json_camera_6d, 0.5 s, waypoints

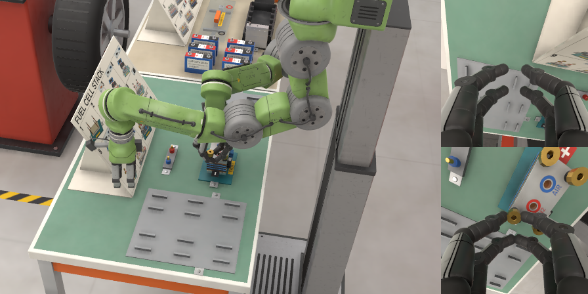R -23 25 1755, -5 73 68, 93 -21 29, 14, tips 19 -15 146, 18 15 146, -18 6 142, -18 -6 143. L -254 84 1622, -4 74 67, -5 -68 74, 17, tips 18 17 147, 18 -16 147, -18 -16 147, -18 16 147. Base. Camera 1296, 5 -74 -67
{"right": {"position": [-0.023, 0.025, 1.755], "rotation": [-0.353, -0.647, 0.676, 0.934, -0.206, 0.291], "gripper": 0.014, "thumb": [0.019, -0.015, 0.146], "index": [0.018, 0.015, 0.146], "middle": [-0.018, 0.006, 0.142], "ring": [-0.018, -0.006, 0.143]}, "left": {"position": [-0.254, 0.084, 1.622], "rotation": [-0.998, 0.002, -0.067, -0.051, -0.675, 0.736], "gripper": 0.017, "thumb": [0.018, 0.017, 0.147], "index": [0.018, -0.016, 0.147], "middle": [-0.018, -0.016, 0.147], "ring": [-0.018, 0.016, 0.147]}, "base": [0.000, 0.000, 0.000]}

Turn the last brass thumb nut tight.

{"right": {"position": [-0.033, 0.025, 1.754], "rotation": [0.237, -0.644, 0.727, 0.970, 0.195, -0.144], "gripper": 0.000, "thumb": [0.018, 0.002, 0.139], "index": [0.018, -0.008, 0.136], "middle": [-0.018, -0.006, 0.137], "ring": [-0.018, 0.006, 0.138]}, "left": {"position": [-0.254, 0.084, 1.623], "rotation": [-0.998, 0.002, -0.068, -0.051, -0.675, 0.736], "gripper": 0.017, "thumb": [0.018, 0.017, 0.147], "index": [0.018, -0.016, 0.147], "middle": [-0.018, -0.016, 0.147], "ring": [-0.018, 0.017, 0.147]}, "base": [0.000, 0.000, 0.000]}
